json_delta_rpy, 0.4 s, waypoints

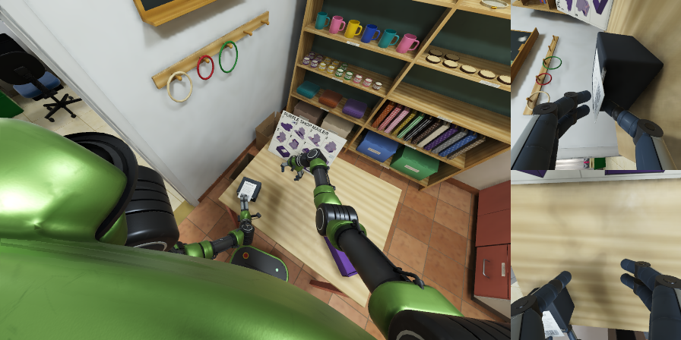R 621 22 929, -3 9 -100, -14 -99 -9, 70, tips 0 -44 145, 12 43 147, -12 43 146. L 397 221 878, 88 47 -11, -10 -5 -99, 16, tips 0 17 146, 12 -15 147, -12 -16 147. Base. Camera 95 26 1812, 46 19 -86, 38 -93 0

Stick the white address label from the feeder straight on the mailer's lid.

{"right": {"position": {"x": 0.0, "y": 0.0, "z": 0.1}, "thumb": {"thumb_x": 0.0, "thumb_y": -0.2, "thumb_z": 0.0}, "index": {"index_x": 0.0, "index_y": -0.5, "index_z": 0.3}, "middle": {"middle_x": 0.0, "middle_y": 0.2, "middle_z": 0.2}}, "left": {"position": {"x": 0.0, "y": -0.1, "z": 0.0}, "grip": 0.00, "thumb": {"thumb_x": 0.0, "thumb_y": -8.8, "thumb_z": 0.0}, "index": {"index_x": 0.0, "index_y": 9.3, "index_z": 0.1}, "middle": {"middle_x": 0.0, "middle_y": 9.3, "middle_z": 0.1}}}
